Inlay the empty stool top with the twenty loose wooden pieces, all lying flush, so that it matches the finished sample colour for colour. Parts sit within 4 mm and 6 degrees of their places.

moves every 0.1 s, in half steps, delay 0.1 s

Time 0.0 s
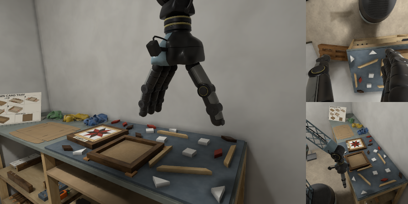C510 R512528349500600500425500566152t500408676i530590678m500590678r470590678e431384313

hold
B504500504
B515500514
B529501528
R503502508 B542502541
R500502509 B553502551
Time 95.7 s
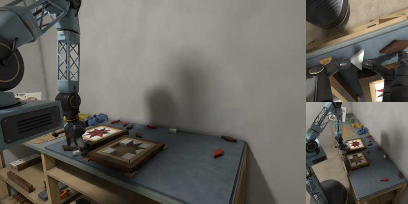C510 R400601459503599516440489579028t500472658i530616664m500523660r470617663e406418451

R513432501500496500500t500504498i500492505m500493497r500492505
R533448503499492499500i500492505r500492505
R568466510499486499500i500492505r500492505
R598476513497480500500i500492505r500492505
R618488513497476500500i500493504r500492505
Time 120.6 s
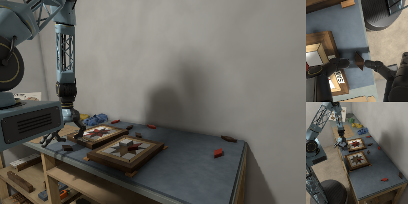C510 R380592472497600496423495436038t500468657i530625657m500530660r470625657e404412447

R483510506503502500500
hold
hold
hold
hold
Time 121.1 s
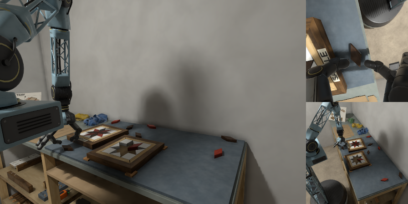C510 R374595474498600497422496438038t500468657i530624657m500530660r470625657e397415449

R500514500
R500528500
R501534499
R501528501t500502500m500498500
R501520501500500500500t500505500m500495500
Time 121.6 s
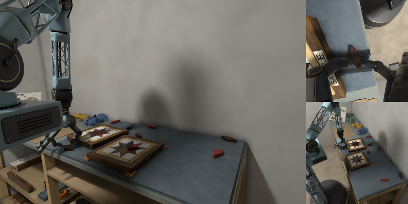C510 R374599474497600497422496438038t500468657i530624657m500530660r470625657e396418452

R500512500m500495500
Rt500504500m500495500
Rt500503500m500495500
Rt500499500i500499501m500498499r500499501
Rt500501499i500495504m500496498r500493506
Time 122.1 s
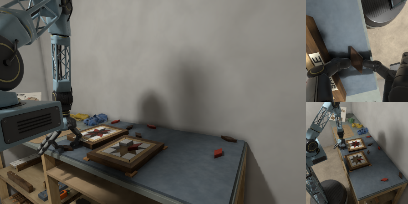C510 R375602474497600497422496438029t500472658i530624657m500525661r470625657e395421454

Ri500493506
Rt500503499i500493506m500495498r500492506
R500494500i500492506r500492506
R500466500i500492506r500492506
R501438499i500493505r500492505
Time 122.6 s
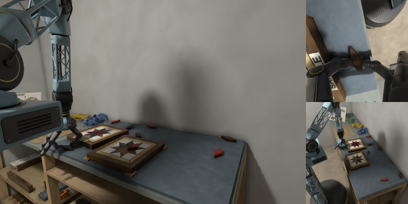C510 R375602474497600497422496438028t500472658i530617664m500524660r470616664e395420454

R514432494500506500500i500493505r500492505
R532446486499514501500r500492505
R565462479499526501500t500504499r500492504
R595474466500538500500
R618486457500548500500
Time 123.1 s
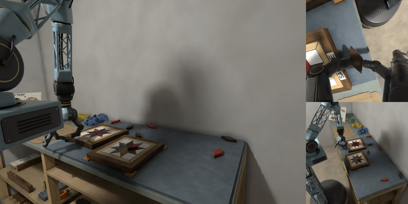C510 R381588472497600497416496446028t500472658i530607671m500524660r470604672e404409444

R626496454500554500500
R630500453499556501500
R630500453500554500500
R630498453499554499500
R630500453499554499500
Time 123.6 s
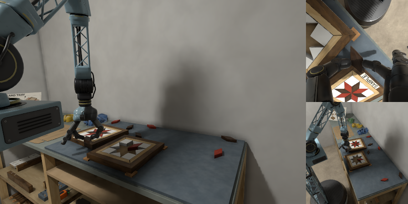C510 R413586460496600500401496490028t500472658i530607671m500524660r470600673e423404435

R630504453499554499500
R630508453500552500500
R623516454500552500500
R615526457500548497500
R585526468500536497500
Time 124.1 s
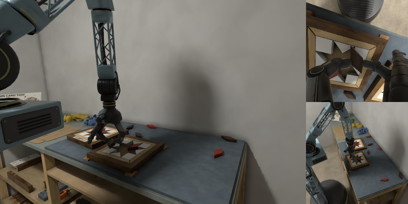C510 R446588448495600501407495537028t500472658i530607671m500524660r470600673e447405423

R553520482499522499500
R525510491
hold
R500500500501500499500
hold
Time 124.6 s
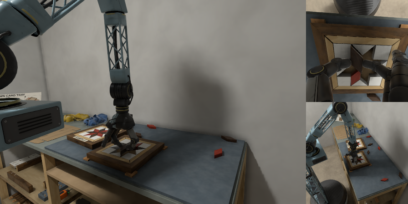C510 R459592443496600501416496554028t500472658i530607671m500524660r470600673e456409421

hold
hold
R499504499502498504500
R501508499503498506500
R504510498504500504500
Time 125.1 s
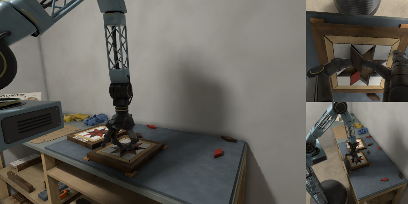C510 R459592443496600502416495553028t500472658i530607671m500524660r470600673e457410420

R500510500503500503500
R497510500
R500512500
R501512499
R500510497t500503498m500496499
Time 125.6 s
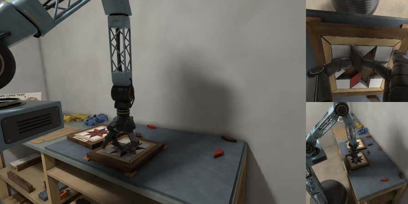C510 R459595443493600504416493553028t500472658i530607671m500524660r470600673e461412420

R500506497t500501500m500499500
R501504499t500499500m500501500
hold
Rt500498500m500501500
Rt500498500m500502500
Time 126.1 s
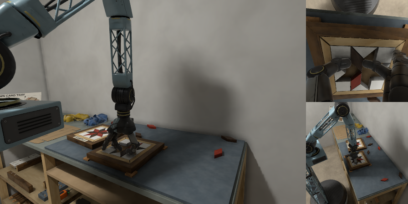C510 R459597443493600504416492553029t500472658i530607671m500524660r470601672e462414420

Rt500498500m500502500
R500498500t500499500m500501500
R500482500t500497500m500503500r500498501
R504466501
R525454499499504499500i500506496m500503500r500507496
R554454499499508499500i500511492r500513492e511470445
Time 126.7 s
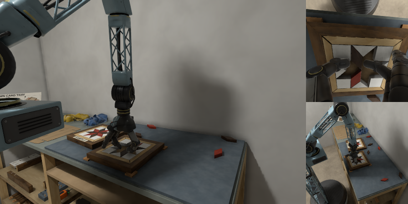C510 R460593443494600504416492553035t500469658i530607671m500528660r470600673e461411418

R592466499500512500500r500514491e535486440
R622482500500516500500i500510492r500512492e555504439
R639494499500520500500i500509493r500508495e562520443
R643498498499520499500r500506496
R643498498499520499500r500506496
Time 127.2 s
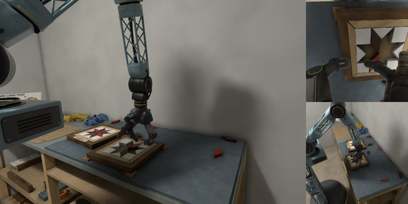C510 R484586443495600504422493563038t500468658i530621661m500529660r470617663e471409403

R643500498499520499500i500502498r500506495
R646500498499522499500
R643500498500522497500r500502498
R641500499500520497500i500503497
R643500498500520497500
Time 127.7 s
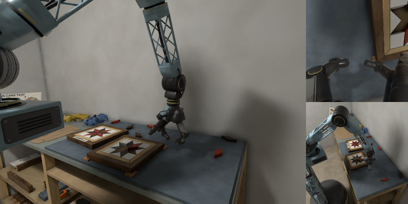C510 R521586442496600503435495576038t500468658i530623659m500529660r470624657e485418394

R644504499500520497500
R643510498500520497500
R636526499500520497500
R624538497499518499500
R593538498500512497500
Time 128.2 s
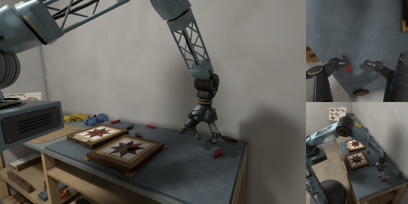C510 R558588442497600503450496587038t500468658i530622659m500529660r470624657e498435391

R559528501500508497500
R526514502
R507506501
hold
hold
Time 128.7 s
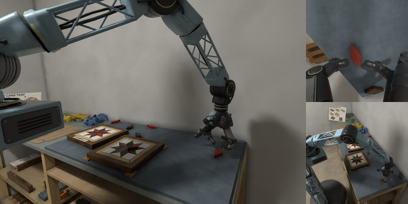C510 R572595442497600503456496590038t500468658i530622659m500529660r470624657e504447392

hold
hold
R499514501
R500528500
R500534500
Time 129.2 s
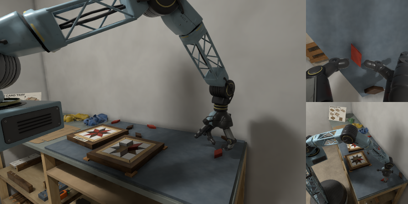C510 R572595442498600503456496590038t500468658i530622659m500529660r470624657e504447392

R500528500t500502500i500502498m500498500
R497520500t500506500m500495500
R500512500m500495500
Ri500503497m500495500
Rt500503500m500495500
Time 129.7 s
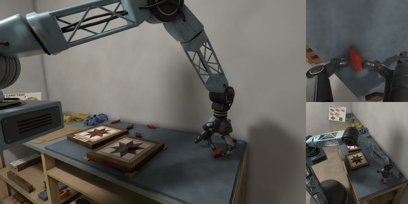C510 R572602442498600503456496590031t500472658i530621660m500526660r470624657e505452393

Rt500498500m500498499
Rt500500499i500501499m500496498r500496504
Rt500501498i500497502m500495497r500493506
Rt500503498i500495504m500495498r500493506
R500494500i500495504r500492506
R499466501i500498502r500492506
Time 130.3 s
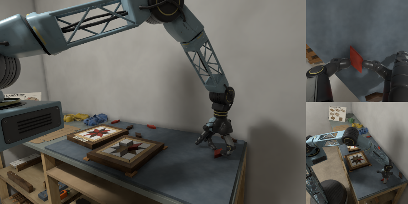C510 R572602442498600503456496590028t500472658i530615665m500523660r470619662e505452393

R496436502500502500500i500499501r500492506
R486428500500508500500r500492505
R466444501500516500500i500499501r500493505
R432464505500532500500
R400474504500550500500r500495503
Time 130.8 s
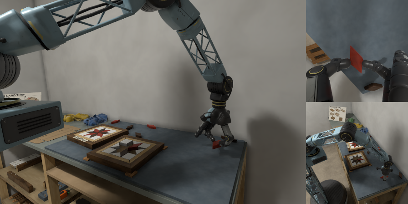C510 R569590442499600503461496592028t500472657i530611668m500523660r470608670e501441392

R374486505499562501500r500499500
R366494505499566501500
R363500505499568501500r500499500
R363500505499568501500r500496502
R361500503499568501500
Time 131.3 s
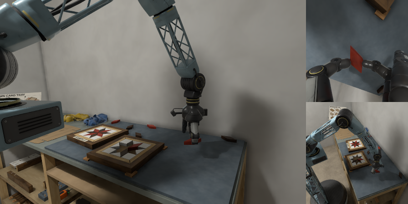C510 R539586443501600504514496599028t500472657i530611668m500523660r470604672e483422402

R363500505500566500500
R362500506500566500500
R362500506499568501500
R363502505499568501500
R364506506499568501500
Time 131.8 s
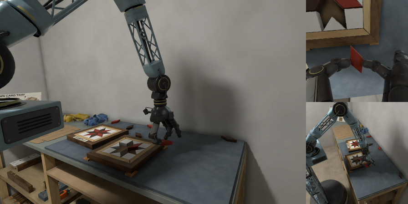C510 R503586444504600503569495573028t500472657i530611668m500523660r470601673e462411417

R369518505500564503500
R380526504500558503500
R411528501499544501500
R442520500499528501500
R472512501499512501500
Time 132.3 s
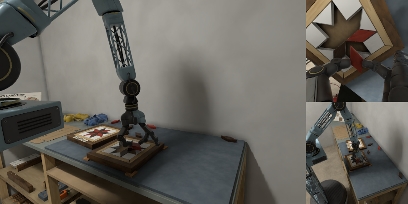C510 R472591445505600501596495527028t500472657i530611668m500523660r470601674e444409430

R492504500
hold
hold
R500502500501500499500
R500506500503500494500
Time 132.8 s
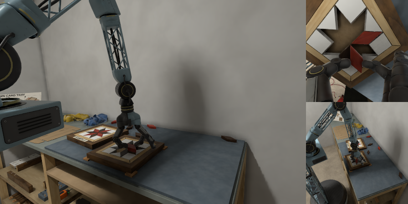C510 R468592445504600500598496521028t500472657i530611668m500523660r470601674e443410432

R500508500501500493500
R499510501
R497510500
R500510500501500499500
R500510497
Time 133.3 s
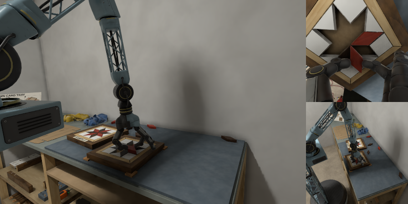C510 R468595445508600501597492521028t500472657i530611668m500523660r470601674e443412433

R499510499500498500500
R499510499t500502499m500498499
Rt500500499m500499500
Rt500499500m500501500
R500502500
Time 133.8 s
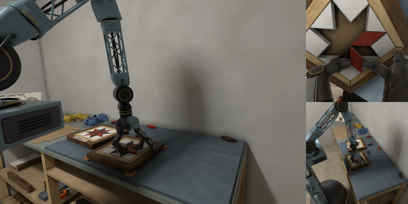C510 R468597445508600501597492522028t500472657i530611668m500523660r470601673e445414434

Rt500498500m500502500
Rt500498500m500502500
Rm500502500
R500490500t500498500m500502500
R500474500t500498500m500503500
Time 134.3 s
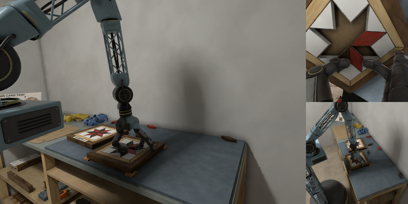C510 R468597445508600501597492522033t500470657i530611668m500526660r470601673e445414434

R500458514i500502499m500503500r500502499
R501452537500502500500t500499501i500507494m500503500r500513492
R502460574499504501500r500516490
R504476606499504501500r500516489
R506488630499504501500i500505496r500512491e431528558
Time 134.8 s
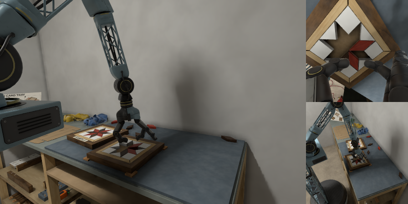C510 R469587455507600501598493520038t500468658i530613667m500529660r470614666e434408434

R506496638500504503500i500506495r500508493e442540561
R506502638500506503500i500514489r500505496e449550562
R505506640501506501500e456558561
R505516637500506500500i500510491e469566559
R508532629500504500500i500504496e483578558
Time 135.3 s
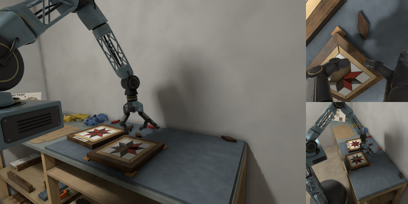C510 R470587491505600500599495515038t500468658i530623659m500530660r470625657e418419450

R507540606501504501500e491574550
R505536576i500504496e497558535
R502520541r500500499e502532518
R502508516
R501502501r500501499
